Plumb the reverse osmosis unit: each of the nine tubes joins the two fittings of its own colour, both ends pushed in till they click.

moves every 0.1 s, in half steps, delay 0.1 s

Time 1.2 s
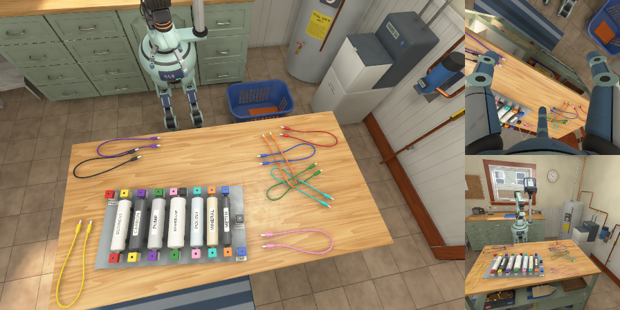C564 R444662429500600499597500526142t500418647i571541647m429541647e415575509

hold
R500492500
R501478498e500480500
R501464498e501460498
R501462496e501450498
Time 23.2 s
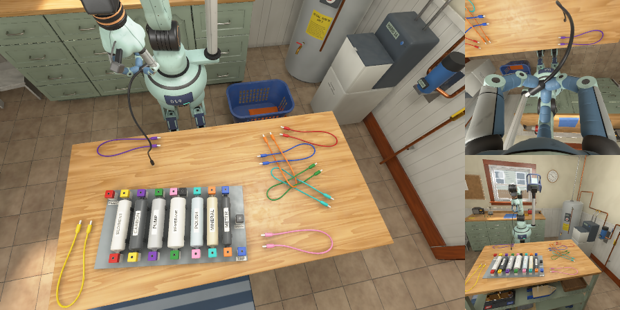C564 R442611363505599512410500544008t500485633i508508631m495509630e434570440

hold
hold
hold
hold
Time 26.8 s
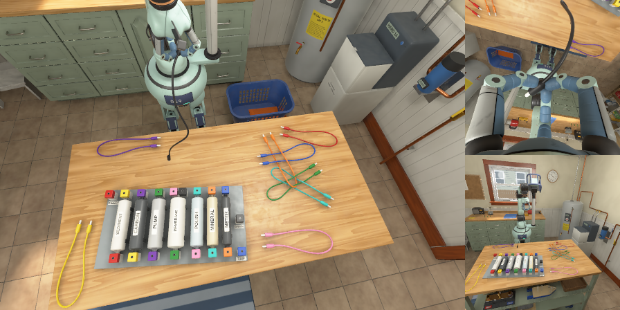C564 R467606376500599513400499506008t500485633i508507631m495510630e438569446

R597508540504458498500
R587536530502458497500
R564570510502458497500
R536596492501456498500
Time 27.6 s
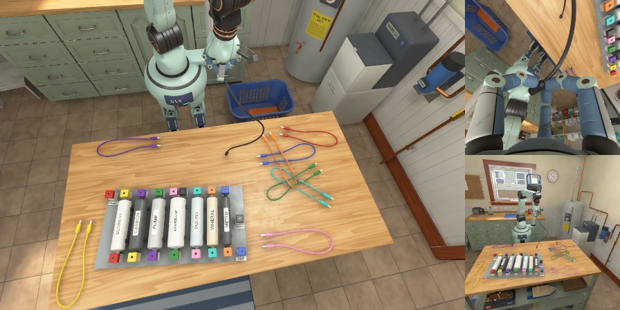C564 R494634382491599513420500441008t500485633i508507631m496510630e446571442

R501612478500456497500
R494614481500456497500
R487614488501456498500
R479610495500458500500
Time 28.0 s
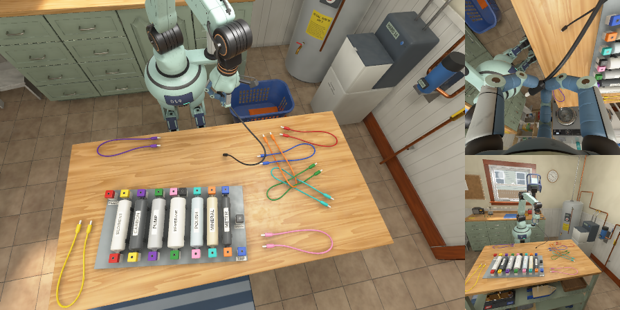C564 R494659377488599510443502418008t500485633i508507631m496510630e450573436

R471610499498458499500
R462608504500456497500
R451604509501456498500
R446600512500458500500
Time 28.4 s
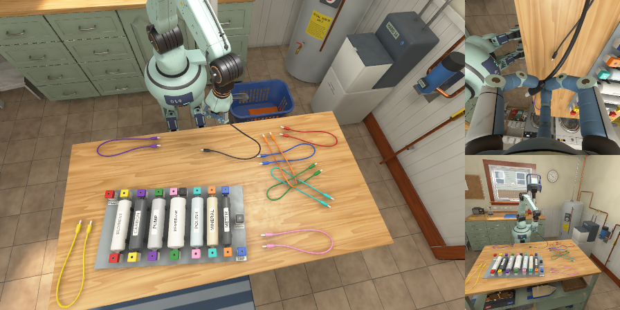C564 R488680377486599507469502405008t500485633i508507631m496510630e451575433

R441596516500456500500
R439594519501456498500
R435592521501456498500
R436590520500456500500
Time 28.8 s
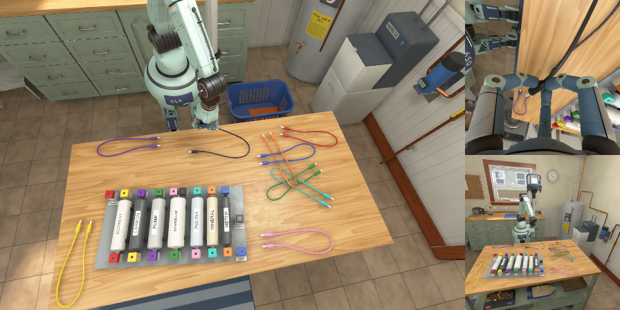C564 R475702380485599503501503400008t500485633i508507631m496510629e451577429

R443584520500460500500
R455578517500464500500
R471574509500468500500
R485568504500472500500
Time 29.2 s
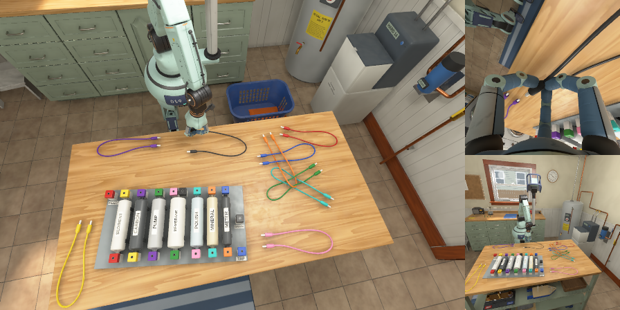C564 R462722384485599498534504406008t500485633i508507631m496510629e453584418

R496554502500476500500
R500538500500482500500
R500520500t500514492i488491490m507488492
R500506500t500511493i491492492m505490494
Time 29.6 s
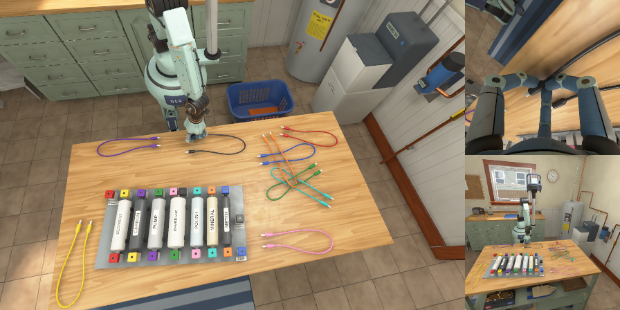C564 R461733384485599497548504412008t500485633i508507631m496510629e456588412

hold
Rt500512493i490492492
hold
hold
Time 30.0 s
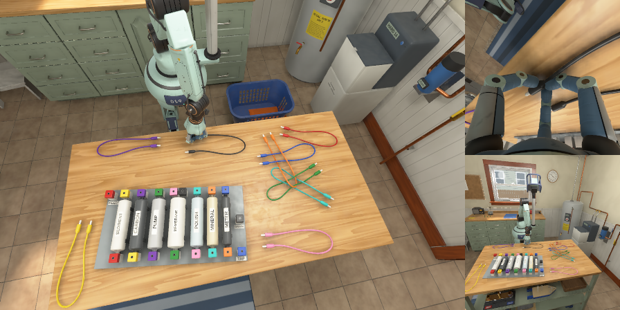C564 R461733384485599496549504413008t500485633i508507631m496510630e456589411

R500504500
R500510500
R498512499
R498510499
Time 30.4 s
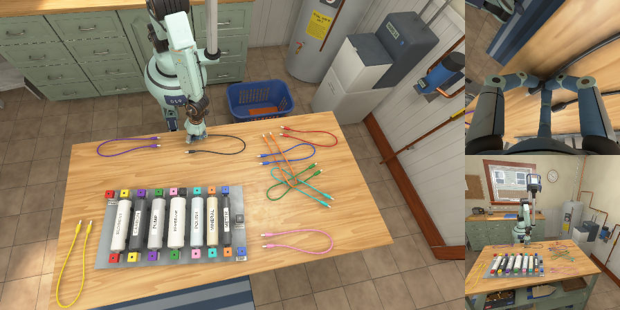C564 R461734384485599496549504413008t500485633i508507632m496510630e456590411

R500506500
R500506500
R500506500
R500500500t500513492i489491490m507489492
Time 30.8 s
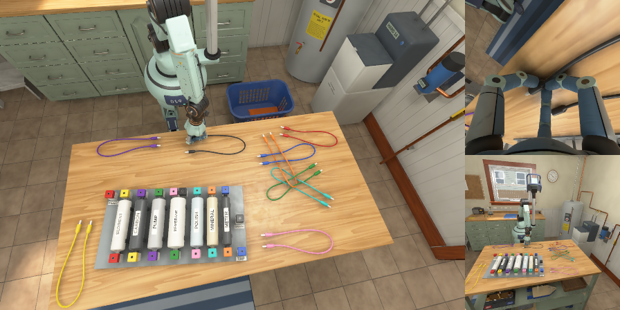C564 R461736384485599496549504413008t500485633i508507631m496510630e457591409

hold
R500500500
hold
hold
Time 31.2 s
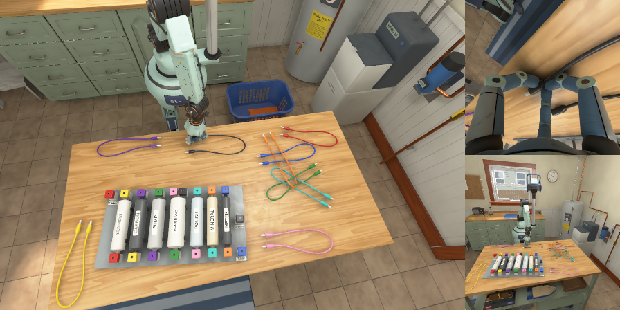C564 R461736384485599496549504413008t500485633i508507631m496510630e457591410

hold
Rt500512493i490492491m507493493
Rt500505496i498496496m499497498
Rt500497499i507501500m491502501
Rt500494500i510503501m488504502
Rt500493500i510503501m487504503
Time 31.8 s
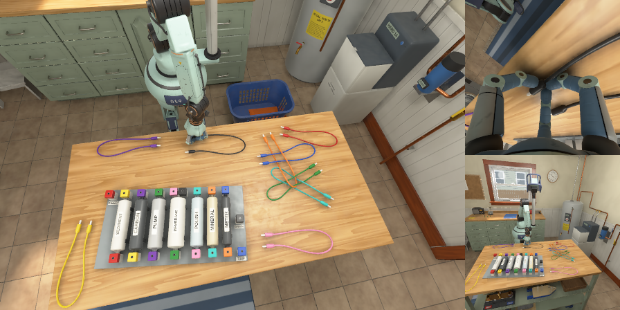C564 R461736384485599496549504413013t500483632i511509631m492511630e457591410

Rt500495500i509503502m491499502
Rt500498500i507502502m496498501
Rt500501500i506502502
Rm500499500
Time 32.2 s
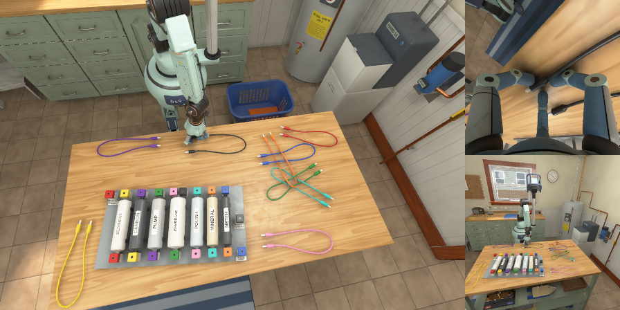C564 R461736384485599496549504413027t500477632i518510631m482511632e457591410

Ri505502503
hold
hold
Ri504501504
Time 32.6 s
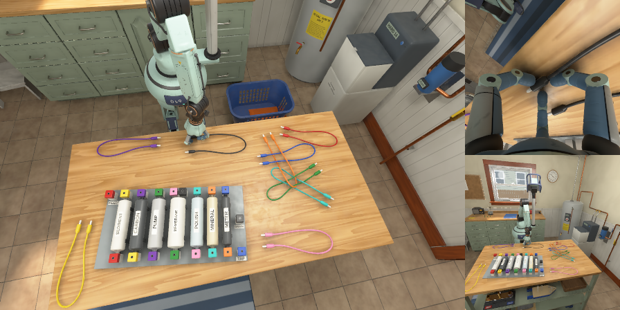C564 R461736384485599496549504413027t500479633i519511631m481511632e456591410

hold
hold
hold
R504476501
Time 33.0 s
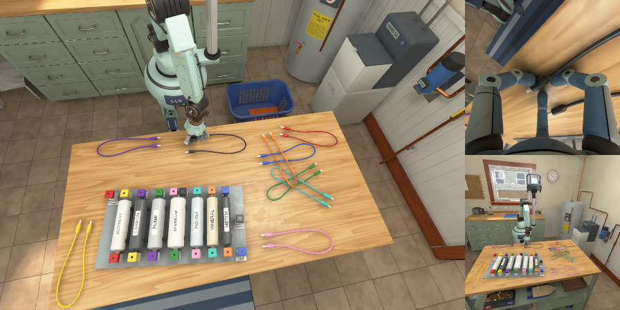C564 R461735384486599496549504413026t500479633i519510632m481511632e456590410

R516454502i504502504
R552458504500510500500i499500500
R589478504498520499500i497499498
R608490502498526499500
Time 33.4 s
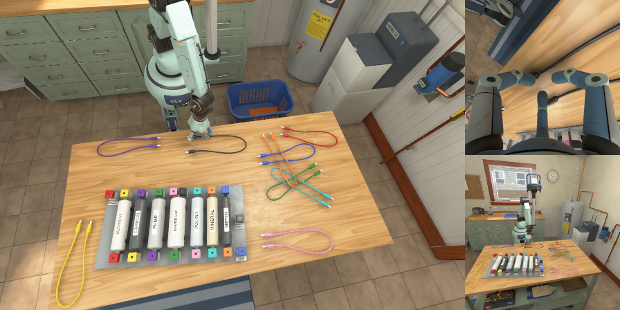C564 R472728385485599496542503409028t500479632i521511634m481511632e459587416

R608492502498528499500i498499498
R606494504500530497500
R608494505500530497500
R608494505500530497500
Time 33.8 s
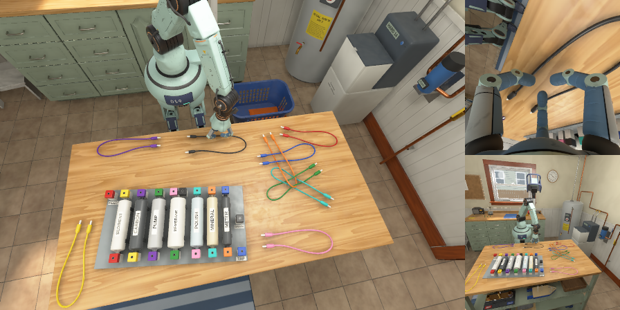C564 R492726386486599499524502403027t500479632i519511633m481511632e468589418

R611494505500530497500
R609494504500530497500
R608494502498530496500
R609494504497530498500
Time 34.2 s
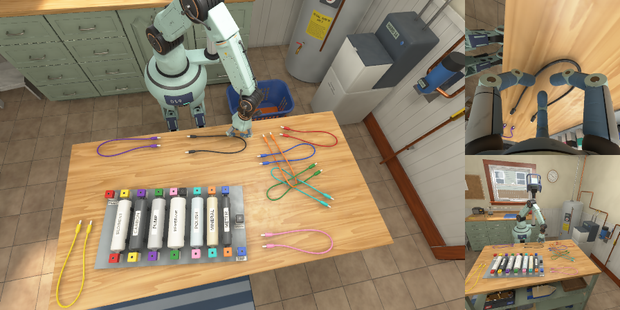C564 R516725387487599501501501400027t500479632i519510632m481511632e478595420

R608494505498528499500
R609494504500528497500
R609494504498530496500
R608494505498530496500
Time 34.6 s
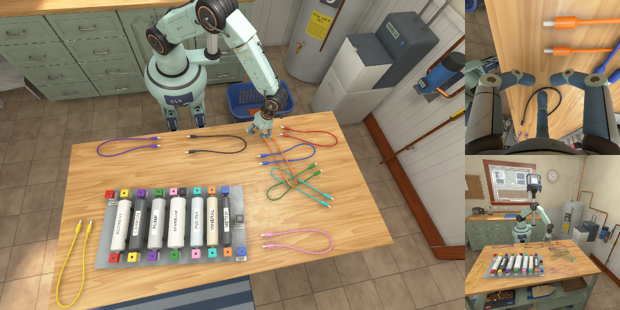C564 R540723389488599503479500402027t500479632i519510632m481511632e489603421

R611494505498530496500
R609494504498530499500
R605494503498528499500
R584496505500522497500
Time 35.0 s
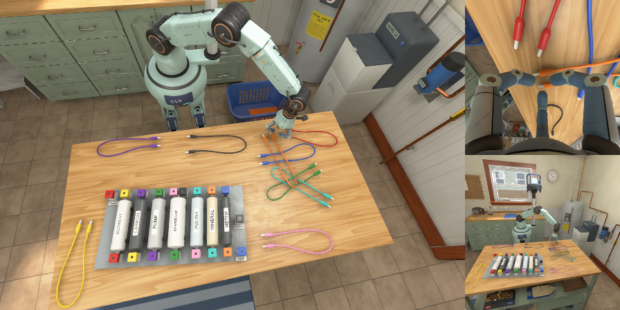C564 R566722390490599504456500410027t500479632i519510632m481511632e503620423

R558496503498516496500
R530498500
R513500500498504499500
R506500499
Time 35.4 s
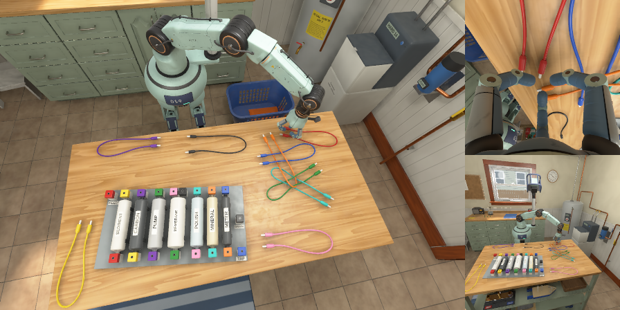C564 R574721391492600504449500414027t500479632i519510632m481511632e507626424

hold
hold
hold
R504510518501484498500
R510520537501468498500
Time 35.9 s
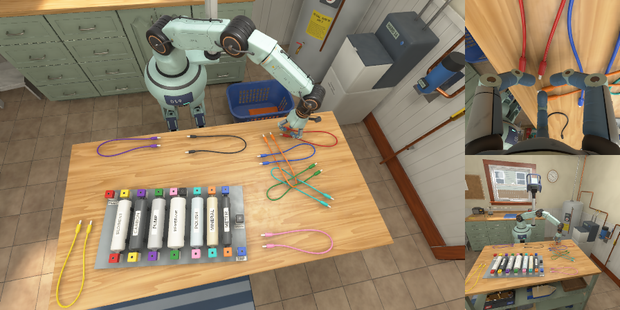C564 R575721391492600504448499414027t500479632i519510632m481511632e507627424

R512524544501462498500
R510526540501466498500
R508530526500480500500
R503534512500492500500
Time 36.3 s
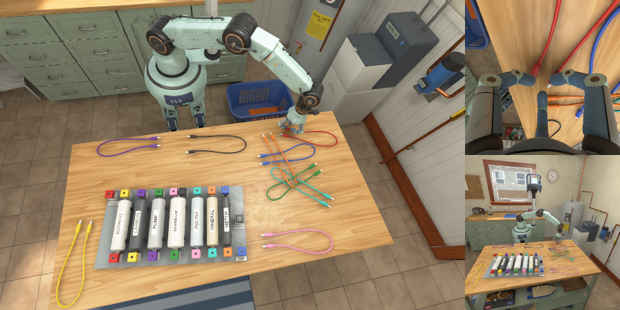C564 R577726399492600503471501404027t500479632i519510632m481511632e509626428

R502526504
R500514503
hold
hold
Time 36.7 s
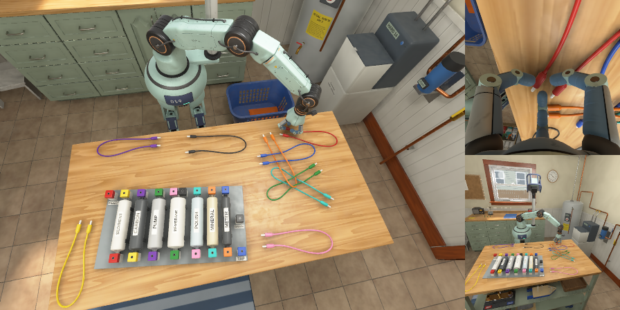C564 R577731401492600503474500403027t500479632i519510632m481511632e511629428

hold
hold
R500504500501500506500
R500508500501500508500
R500510500502500507500
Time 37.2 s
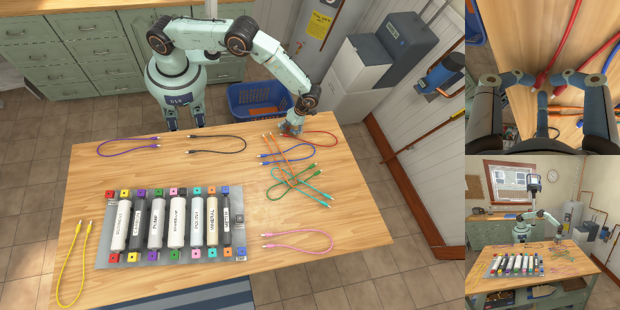C564 R577732401490599503474500403027t500479632i519510632m481511632e511630428

R500508500500500503500
R500510500
R499510502
R500510500
